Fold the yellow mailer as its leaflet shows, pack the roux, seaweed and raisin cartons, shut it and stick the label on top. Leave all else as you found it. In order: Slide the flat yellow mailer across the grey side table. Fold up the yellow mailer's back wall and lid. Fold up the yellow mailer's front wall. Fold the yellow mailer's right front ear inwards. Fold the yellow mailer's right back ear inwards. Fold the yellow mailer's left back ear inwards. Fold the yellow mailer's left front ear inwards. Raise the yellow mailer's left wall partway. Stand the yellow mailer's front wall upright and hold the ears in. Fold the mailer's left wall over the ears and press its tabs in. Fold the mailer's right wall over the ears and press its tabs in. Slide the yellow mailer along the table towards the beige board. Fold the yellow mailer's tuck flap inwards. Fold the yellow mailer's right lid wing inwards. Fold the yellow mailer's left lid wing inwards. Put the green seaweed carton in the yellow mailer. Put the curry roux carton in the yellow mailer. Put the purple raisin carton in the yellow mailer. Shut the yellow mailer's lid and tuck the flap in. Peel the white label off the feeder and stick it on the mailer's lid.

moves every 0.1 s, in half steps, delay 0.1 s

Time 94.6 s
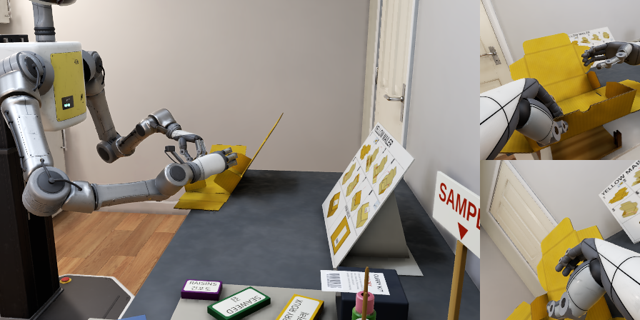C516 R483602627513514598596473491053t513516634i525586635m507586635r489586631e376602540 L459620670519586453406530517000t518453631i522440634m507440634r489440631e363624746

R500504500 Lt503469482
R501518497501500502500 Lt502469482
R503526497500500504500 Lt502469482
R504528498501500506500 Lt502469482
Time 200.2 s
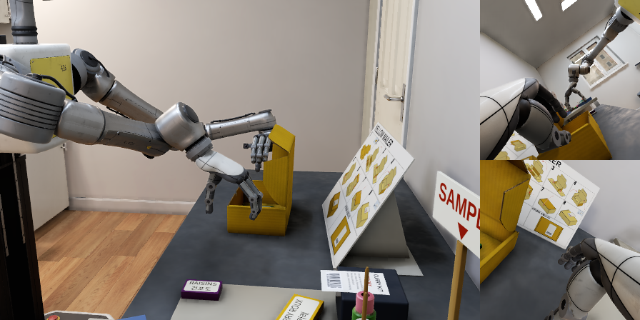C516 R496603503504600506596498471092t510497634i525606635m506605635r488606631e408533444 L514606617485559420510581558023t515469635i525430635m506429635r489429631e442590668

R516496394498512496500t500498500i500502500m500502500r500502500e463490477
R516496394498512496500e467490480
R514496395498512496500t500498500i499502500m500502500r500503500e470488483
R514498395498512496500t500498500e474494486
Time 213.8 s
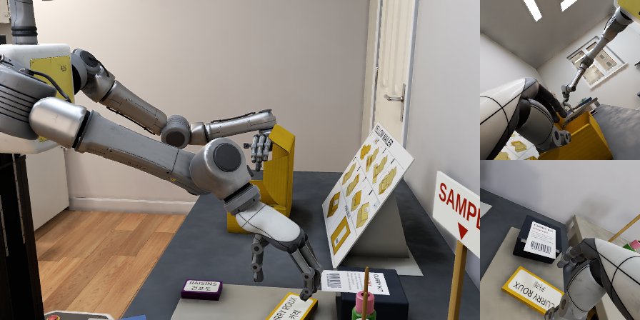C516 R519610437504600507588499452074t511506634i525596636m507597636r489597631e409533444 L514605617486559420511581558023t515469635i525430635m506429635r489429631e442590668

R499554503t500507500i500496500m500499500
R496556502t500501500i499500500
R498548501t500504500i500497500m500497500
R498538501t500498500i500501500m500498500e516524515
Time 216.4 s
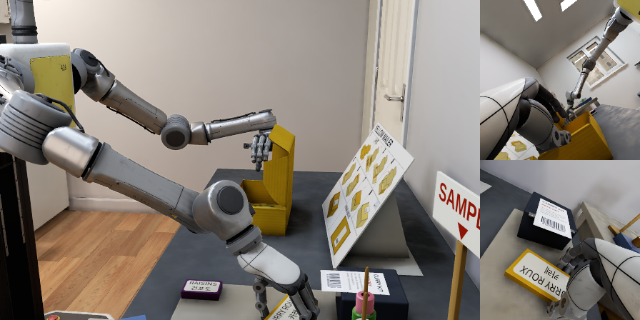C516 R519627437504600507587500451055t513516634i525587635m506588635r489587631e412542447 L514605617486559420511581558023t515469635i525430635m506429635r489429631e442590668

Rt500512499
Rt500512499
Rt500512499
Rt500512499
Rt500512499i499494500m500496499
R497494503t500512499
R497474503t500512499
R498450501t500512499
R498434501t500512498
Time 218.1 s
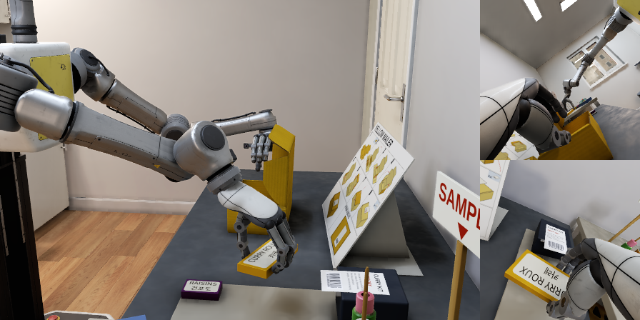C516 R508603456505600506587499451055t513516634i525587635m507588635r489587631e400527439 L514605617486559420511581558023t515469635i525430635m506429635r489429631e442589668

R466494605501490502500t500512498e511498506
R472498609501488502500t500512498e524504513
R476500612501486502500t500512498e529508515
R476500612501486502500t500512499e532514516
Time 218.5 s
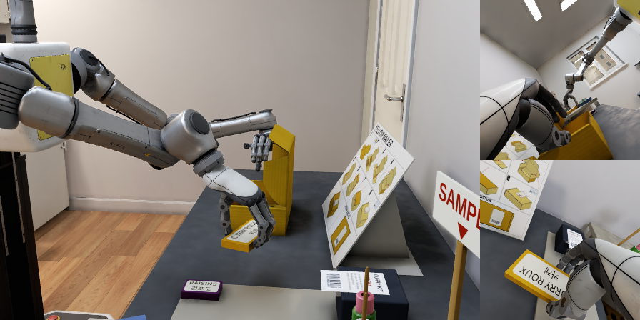C516 R502603478504600506591499458055t513516634i525588635m507588635r489587631e403527441 L514606617486559420511581558023t515469635i525430635m506429635r489429631e442590668

R477498609502486499500t500512499m500497500e535510519
R477498609502486499500t499512499
R477498609501484502500t499512499
R477502609501484502500t499512498
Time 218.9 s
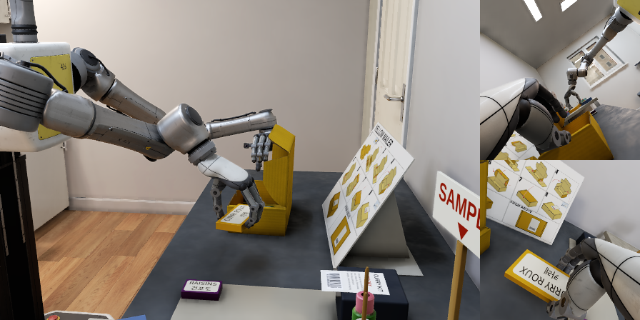C516 R497603502503600507595499468055t513516634i525588635m507588636r489587631e411530446 L514605617486559420511581558023t515469635i525430635m506429635r489429631e442589668

R477498609500486500500t499512498e550516537
R479498608500488500500t499512498e552512542
R482498607501488502500t499512498e554516548
R494498608503490501500t499512498e559518557
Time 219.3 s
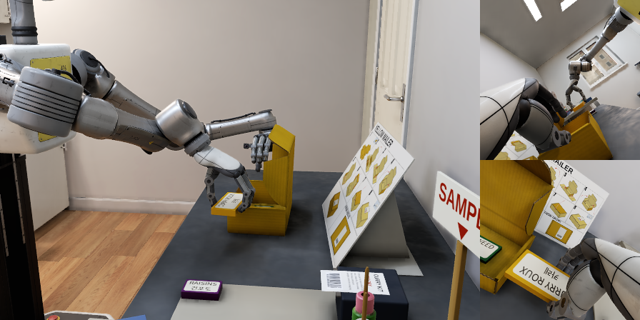C516 R492603526502600507597500478055t513516634i525588635m507588636r489587631e422534454 L514605617486559420511581558023t515469635i525430635m506429635r489429631e442590668

R503500608502494499500t499512498e564520568
R513502606t499512498e567518580
R519504605t499512499e566516589
R525502603t499512499
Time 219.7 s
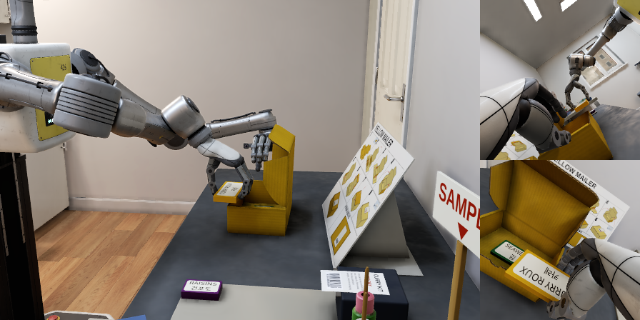C516 R494604549502600508598500482055t513516634i525588635m507588636r489587631e436537471 L514605617486559420511581558023t515469635i525430635m506429635r489429631e442590668

R528502597t499512499
R542502578t499512498
R554508557t499512498
R560520532t499512498e520516555
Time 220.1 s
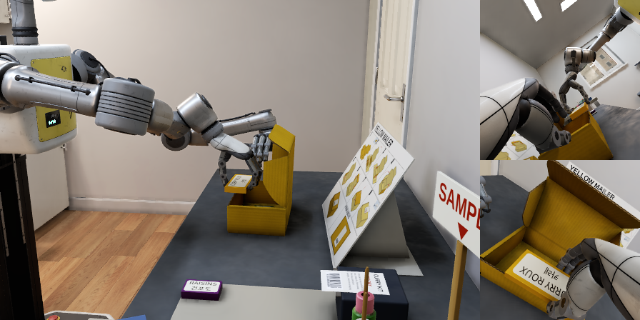C516 R502605569501600507598500482055t513516634i525588635m507588636r489587631e445541488 L514605617486559420511581558023t515469635i525430635m506429635r489429631e442591668

R559534513t499512499e512522541
R545548502t499512499e508528532
R529556496t499512499
R515550495t499512498
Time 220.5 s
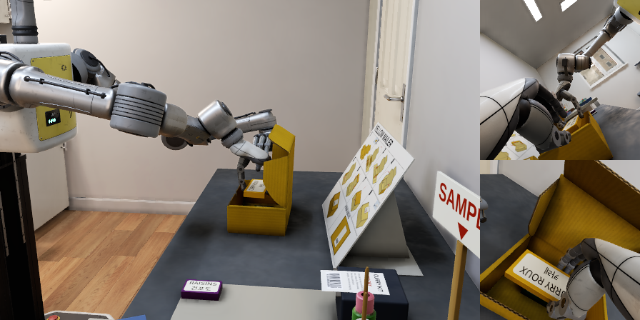C516 R514614573501600507598501482055t513516634i525588635m507588636r489587631e447546496 L514606617486559420511581558023t515469635i525430635m506429635r489429631e442590668

R506542493t499512498
R500536496t498512498
R498530496t498512499
R498518496t498512499i500494499
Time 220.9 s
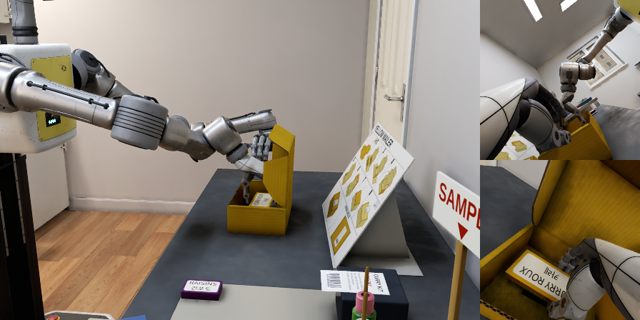C516 R515622572501600508598500482055t513516634i525588635m507588636r489587631e446551497 L514605617486559420511581558023t515469635i525430635m506429635r489429631e442590668

Rt498512499
Rt498512498
R497498497t498512498i500494500
Rt498512498
Rt498512499
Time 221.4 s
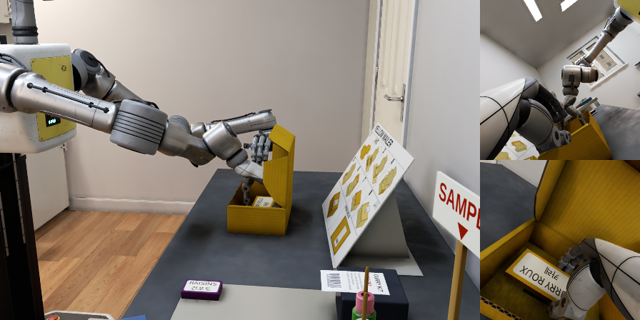C516 R516625572502600508598500482055t513516634i525588635m507588636r489587631e446552497 L514605617486559420511581558023t515469635i525430635m506429635r489429631e442590668

R498498496t498512499
R498498495t498512499
Rt498512498
Rt498512498
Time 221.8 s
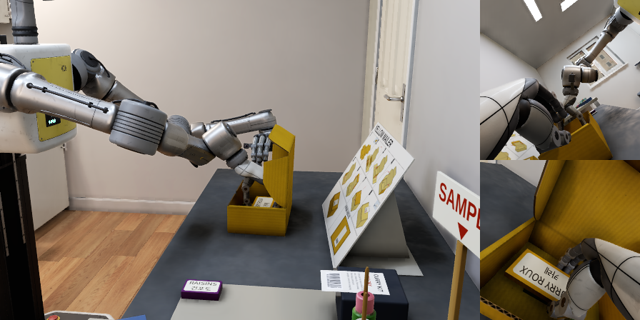C516 R516625572502600508598500482055t513516634i525588635m507588636r489587631e445552496 L514605617486559420511581558023t515469635i525430635m506429635r489429631e442590668

Rt498512498m500496499
Rt498512498
Rt498512498
Rt498512499
Rt499507500i500496500m500498500r500499500
Rt500501500i500499500m500499500r500499500
Rt500500499i500501500m500501500r500501500
R497500499t500499500i500501500
Ri500501500m500501500r500502500
Rt500499500i500501500m500502500r500502500
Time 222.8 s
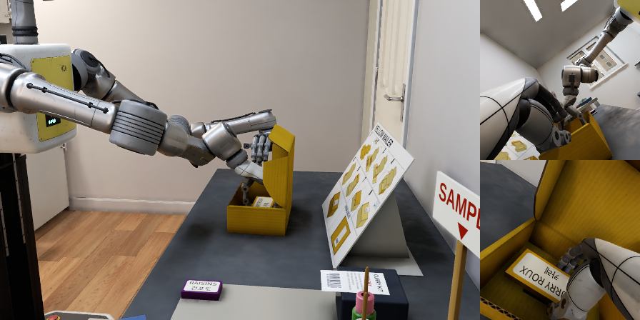C516 R515625572502600508598500482059t513514634i525589636m507589635r489589631e445553497 L514605617486559420511581558023t515469635i525430635m506429635r489429631e442590668

Rt500498500i500503500m500503500r500503500
Rt499496500i500504500m500504500r500504500
hold
Ri500501500m500501500
Rt500498500i500501500m500501500r500502500
Rt499497500i500503500m500503500r500503500
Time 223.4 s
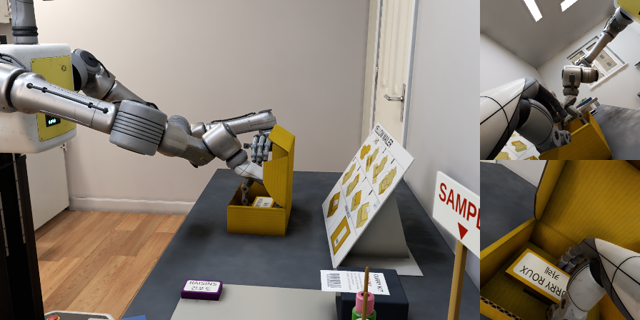C516 R515625572502600508598500482067t512509634i525593636m507593635r489594631e445553497 L514605617486559420511581558023t515469635i525430635m506429635r489429631e442590668

hold
hold
R497486497t500498500r500501500
R493458499e505472496
R484432498i500501500m500501500r500501500e506456489
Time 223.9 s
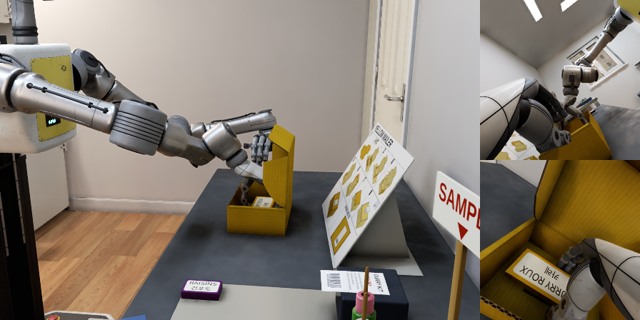C516 R515623572502600508598500482073t511507634i525596636m507596635r488596631e446550496 L514606617486558420511581558023t515469635i525430635m506429635r489429631e442590668

R471422498e503454481
R453430493t500499500m500501500r500501500e496462471
R437446482r500501500e490472463
R429464464t500499500i500501500m500501500r500501500e481478449
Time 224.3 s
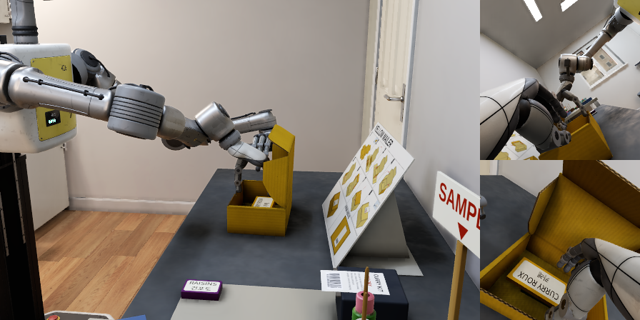C516 R508608571502600508598499481074t511506634i525596636m507596635r488597631e445541489 L514605617486558420511581557023t515469635i525430635m506429635r489429631e442590668

R438478440t500499500r500501500e474480437
R452488418t500498500i500502500m500501500r500501500
R466494401m500501500r500501500
R476496393m500501500r500501500
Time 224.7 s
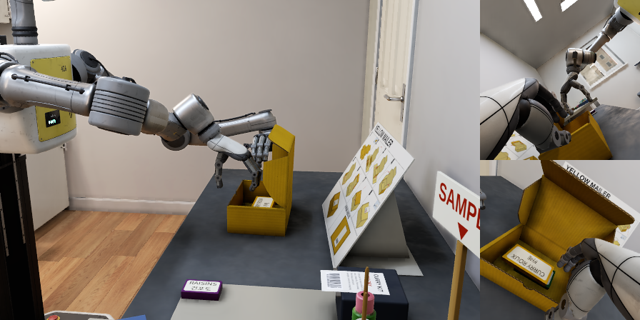C516 R496604557503600508598499482077t511504634i525598636m507597635r488598631e436538472 L514606617486558420511581558023t515469635i525430635m506429635r489429631e442590668

R477496390r500501500e440484420
R478496389t500499500m500501500r500501500e434478422
R479494391498498501500r500501500e430478426
R479496391t500499500i499501500m500502500r500501500e425476431
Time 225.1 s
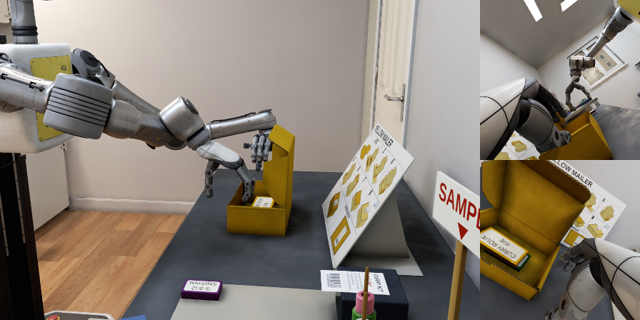C516 R492604533502600508598499482078t511503634i525598636m507598635r488599631e421534454 L514605617486559420511581558023t515469635i525430635m506429635r489429631e442590668

R480494393500496500500r500501500e426472437
R480494393t500499500i500502500r500502500
R480492393500498500500r500501500
R480494393500496500500t500499500m500501500r500501500
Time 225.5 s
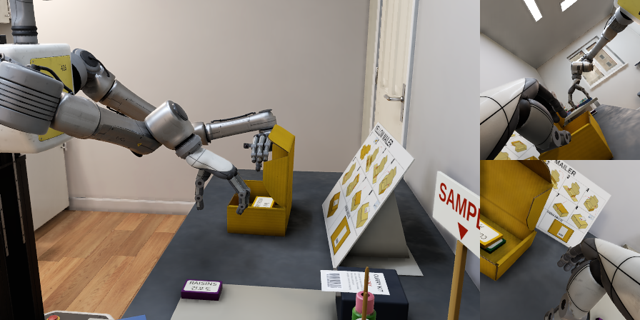C516 R488603513502600508599499484080t511503634i525599636m507600635r488600631e408529444 L514605617486559420511581558023t515469635i525430635m506429635r489429631e442590668

R480494393t500499500
R480498393500498500500t500499500i500501500r500501500e433472473
R481506395500498500500t500499500e440472479
R482512396t500499500i500501500m500501500r500501500
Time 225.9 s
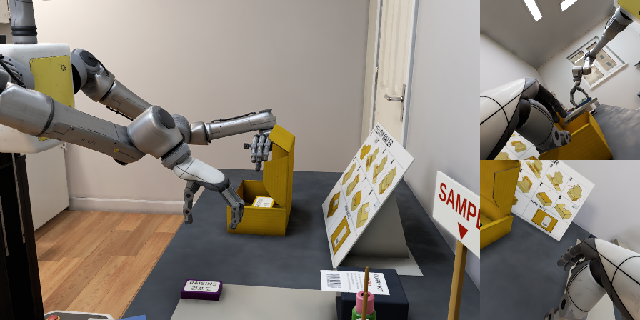C516 R484602486502600508599499487083t511502634i525601636m507601635r488601631e387522434 L514605617486559420511581558023t515469635i525430635m506429635r489429631e442590668

R482522396t500499500
R483522413498500501500
R491512456
hold
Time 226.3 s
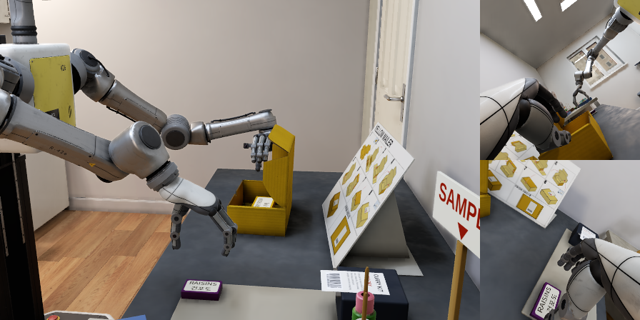C516 R480607466501600508599500487084t510501634i525601636m507601635r488602632e379521432 L514605616486559420511581558023t515469635i525430635m506429635r489429631e442590668

R497498503
hold
R499508503500500500500
R501536506
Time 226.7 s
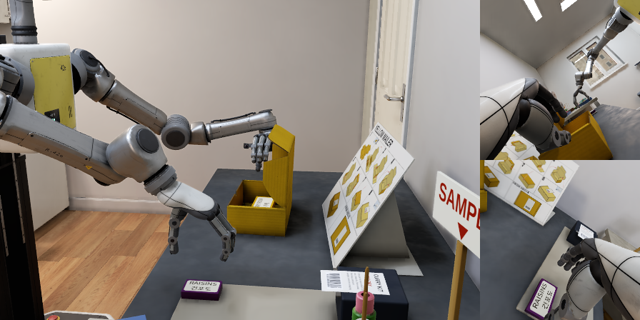C516 R480607466501600507599500487084t510500634i525601636m507601635r488602632e379521432 L514605617486559420511581558023t515469635i525430635m506429635r489429631e442590668

R501556506
R499560503
R499552503
R498542501
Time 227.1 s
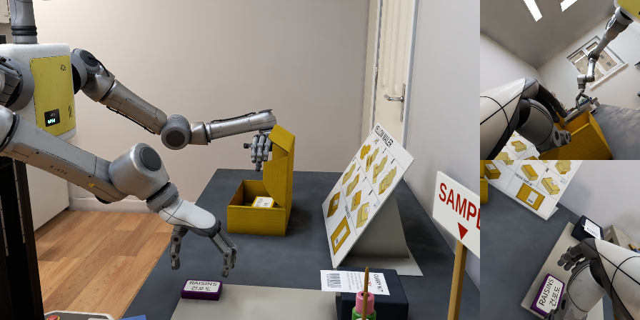C516 R481619466501600508599500487084t510500634i525601636m507601635r488602631e382529432 L514605617486559420511581558023t515469635i525430635m506429635r489429631e442590668

R496536502
R498530501
R499522503e511514504
R498510501
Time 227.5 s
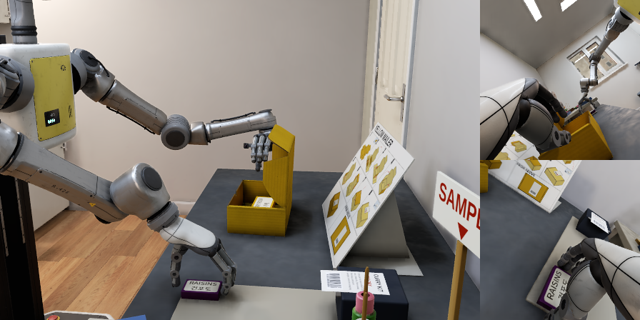C516 R481627466501600508599500488084t510500634i525601636m507601635r488602631e384534433 L514605617486559420511581558023t515469635i525430635m506429635r489429631e442590668

hold
hold
Rt500502500i500498500m500498500r500498500
Rt500503500i500499500m500499500
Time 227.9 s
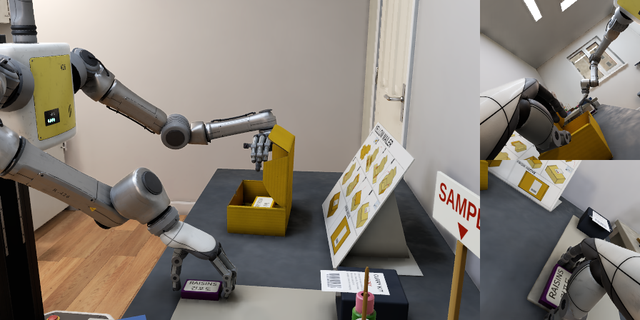C516 R481627466501600508599500487084t510501634i525601636m507602635r488601631e384534433 L514605617486559420511581558023t515469635i525430635m506429635r489429631e442589668

Rt500508500i499497500m500497500
Rt500512500i499494500m500496500
Rt500508500i500495500r500497500
Rt500509500i500493500m500494500r500492500
Rt500508500
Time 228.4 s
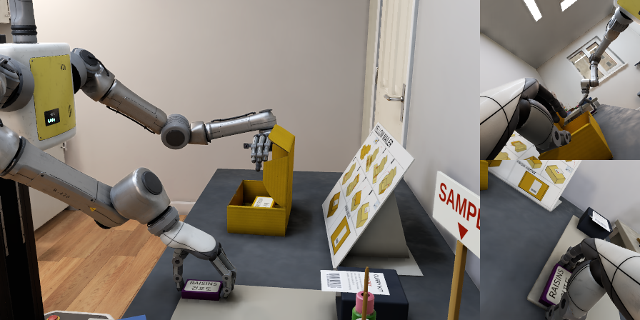C516 R481627466501600508599500487072t512509634i525597636m507598635r488598631e384534433 L514605617486559420511581558023t515469635i525430635m506429635r489429631e442589668

Rt500510500i500492500m500494500r500499500
Rt500511500r500499500
Rt500511499
Rt500511499
Rt500511499i499494500
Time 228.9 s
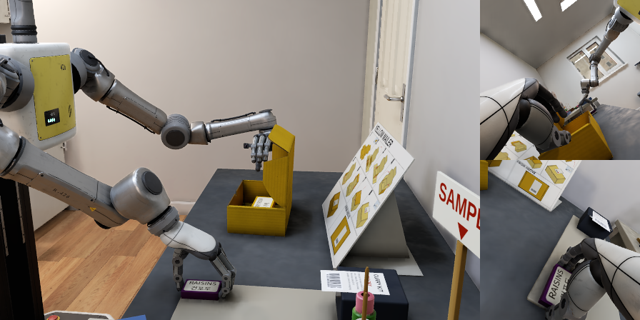C516 R481627466501600508599500487070t512509634i525595635m507596635r488596631e384534433 L514605617486559420511581558023t515469635i525430635m506429635r489429631e442589668

Rt500511500
Rt500511500
Rt500511500
Rt500511500
Rt500511500
Rt500511500
Rt500511499
Rt500511499
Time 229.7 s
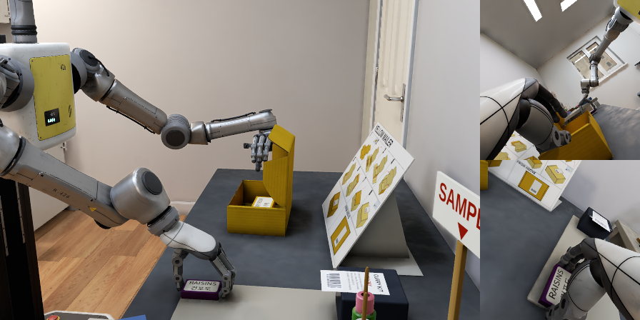C516 R481627466501600508599500487070t512509634i525595635m507596635r488596631e384534433 L514605617486559420511581558023t515469635i525430635m506429635r489429631e442589668

Rt500511499
R500498504t500511500
Rt500511500
Rt500511500
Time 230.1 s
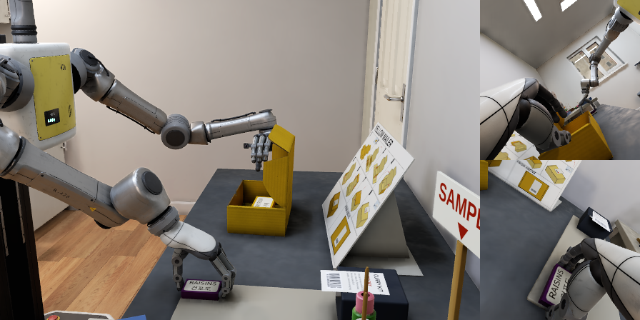C516 R481627467501600508599500487070t512509634i525595635m507596635r488596631e384534433 L514605617486559420511581558023t515469635i525430635m506429635r489429631e442589668

Rt500511500
Rt500511500
R499496503t500511500
R499480503t500511499r501499500
R498458501t500511499
R498438501t500511499
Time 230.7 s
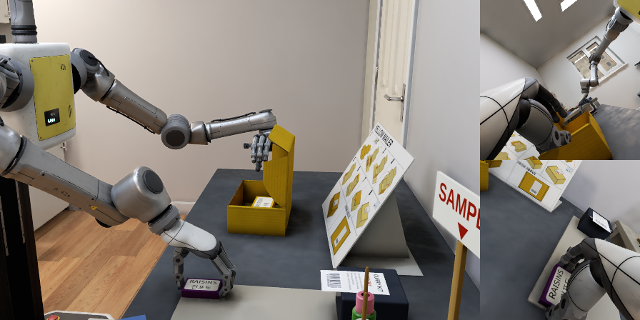C516 R481625467501600508599500487070t512509634i525595635m507596635r489596631e383531432 L514605616486559420511581558023t515469635i525430635m506429635r489429631e442589668

R497428503t500511500r500499500
R500430515t500511500
R504436533t500511500
R508450558t500511500e526484510
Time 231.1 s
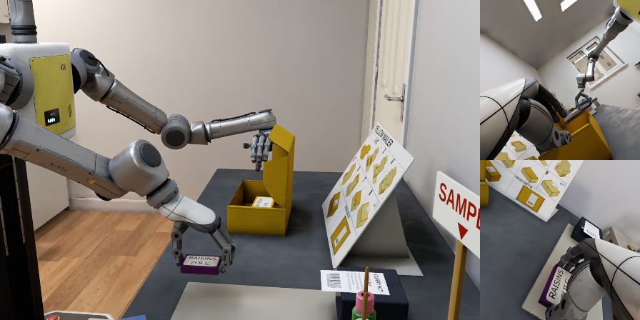C516 R481612468501600508599500487070t512509634i525595635m507596635r489596631e381525432 L514605617486559420511581558023t515469635i525430635m506429635r489429631e442589668

R513462582t500511500e541494512
R516474598t500511500e557508518
R515482605500502500500t500511500e564514521
R514490608t500511499
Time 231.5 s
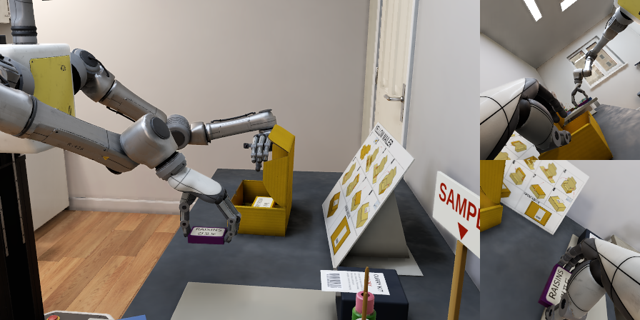C516 R484604487501600508599500487070t512509634i525595635m507596635r489596631e392524436 L514605617486559420511581558023t515469635i525430635m506429635r489429631e442590668

R514494608500502500500t500511499
R514498608500502500500t500511499
R514498608500504500500t500511500e583528548
R514498608t500511500e586522555
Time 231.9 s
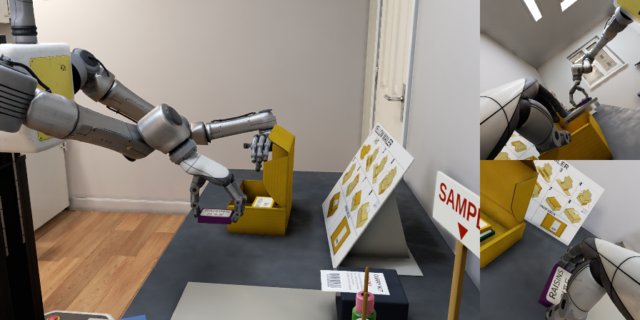C516 R487603507501600508599500485070t512509634i525595635m507596635r489596631e404529441 L514605617486559420511581558023t515469635i525430635m506429635r489429631e442590668

R514500608500502500500t500511500e583526563
R515500607500502500500t500511500e578524566
R517500606t500511500e578524575
R517502606500502500500t500511500e573522579
